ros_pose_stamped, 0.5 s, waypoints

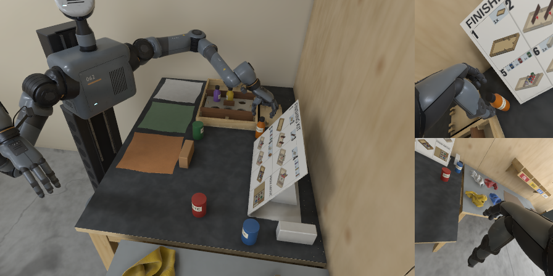R 337 -401 1067, 0 0 -100, 100 0 0, 96, tips 17 -13 122, 29 106 123, 6 107 125, -18 107 121. L 617 452 962, 1 0 -100, -87 -50 -1, 62, tips 17 -7 123, 27 -85 125, 6 -86 125, -13 -40 67. Base. Camera 1054 -528 1679, -47 61 -64, 78 62 1
right_pose: {position: {x: 0.3367, y: -0.4010, z: 1.0668}, orientation: {x: 0.706, y: 0.708, z: 0.000, w: 0.001}}
right_gripper: {position: 0.0960}
right_thumb: {thumb_x: 0.0168, thumb_y: -0.0127, thumb_z: 0.1219}
right_index: {index_x: 0.0291, index_y: 0.1060, index_z: 0.1235}
right_middle: {middle_x: 0.0056, middle_y: 0.1070, middle_z: 0.1246}
right_ring: {ring_x: -0.0180, ring_y: 0.1068, ring_z: 0.1211}
left_pose: {position: {x: 0.6167, y: 0.4516, z: 0.9622}, orientation: {x: -0.866, y: 0.500, z: -0.004, w: 0.001}}
left_gripper: {position: 0.0615}
left_thumb: {thumb_x: 0.0167, thumb_y: -0.0075, thumb_z: 0.1234}
left_index: {index_x: 0.0271, index_y: -0.0853, index_z: 0.1248}
left_middle: {middle_x: 0.0056, middle_y: -0.0857, middle_z: 0.1245}
left_ring: {ring_x: -0.0131, ring_y: -0.0402, ring_z: 0.0668}
base: {forward: 0.0000, left: 0.0000, turn_left: 0.000}

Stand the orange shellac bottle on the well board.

right_pose: {position: {x: 0.3369, y: -0.4013, z: 1.0666}, orientation: {x: 0.706, y: 0.708, z: 0.000, w: 0.001}}
left_pose: {position: {x: 0.6167, y: 0.4518, z: 0.8966}, orientation: {x: -0.866, y: 0.500, z: 0.001, w: -0.003}}
left_thumb: {thumb_x: 0.0167, thumb_y: -0.0072, thumb_z: 0.1234}
left_index: {index_x: 0.0268, index_y: -0.0856, index_z: 0.1248}
left_middle: {middle_x: 0.0056, middle_y: -0.0859, middle_z: 0.1245}
left_ring: {ring_x: -0.0132, ring_y: -0.0402, ring_z: 0.0669}
base: {forward: -0.0002, left: 0.0000, turn_left: 0.000}
